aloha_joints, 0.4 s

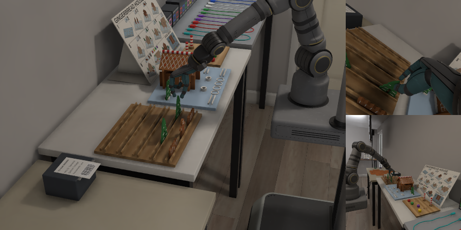R joints -37 14 -6 107 -30 25 65, 494 242 938, 2 21 -98, 99 -10 0, 6, tips 13 26 105, 13 53 106, 5 37 62. Torso joints 487. Base. Camera 104 1679 1734, 24 -83 -51, -96 -26 -2
[-0.654, 0.251, -0.110, 1.872, -0.523, 0.434, 1.138, 0.07, 0.013, 0.026, 0.105, 0.013, 0.053, 0.106, 0.005, 0.037, 0.062, 0.487, 0.000, 0.000, 0.000]

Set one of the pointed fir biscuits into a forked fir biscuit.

[-0.664, 0.265, -0.119, 1.880, -0.541, 0.416, 1.162, 0.00, 0.013, 0.035, 0.105, 0.015, 0.043, 0.105, 0.005, 0.037, 0.061, 0.487, 0.000, 0.000, 0.000]
